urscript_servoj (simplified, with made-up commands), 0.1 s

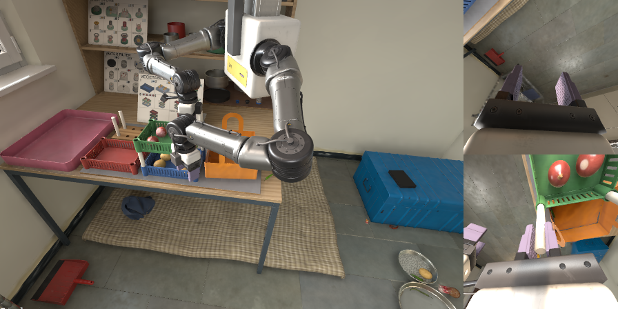R joints 80 -1 -92 107 80 -91 -42, 332 124 324, 0 0 -100, -49 -87 0, 17. L joints 57 66 -74 124 71 -85 -103, 395 310 259, 0 0 -100, -34 94 0, 61. Torso joints 461. Base. Camera 496 896 813, -32 -70 -63, -92 38 4
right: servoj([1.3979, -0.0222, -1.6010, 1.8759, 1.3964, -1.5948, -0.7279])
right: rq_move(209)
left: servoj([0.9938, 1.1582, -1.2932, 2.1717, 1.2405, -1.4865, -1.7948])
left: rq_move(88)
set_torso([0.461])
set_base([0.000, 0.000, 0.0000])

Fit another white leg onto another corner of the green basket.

right: servoj([1.3740, -0.0214, -1.6280, 1.8664, 1.3638, -1.5758, -0.7323])
right: rq_move(231)
set_base([0.000, 0.000, 0.0003])
